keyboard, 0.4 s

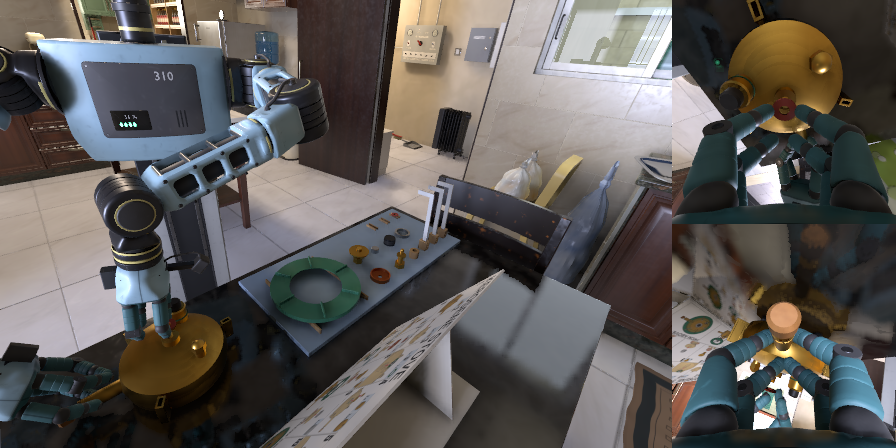R -350 484 281, 69 63 36, -66 34 67, 15, tips 18 -16 130, 19 15 130, -19 5 131, -19 -5 131. L -279 415 349, -9 100 -3, 40 1 -92, 20, tips 19 18 130, 19 -18 131, -19 -14 129, -19 13 129. Base. Camera 1302, 3 51 86, 100 -5 0

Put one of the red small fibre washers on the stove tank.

R> x15 L> f1 x15 index 0 1 0
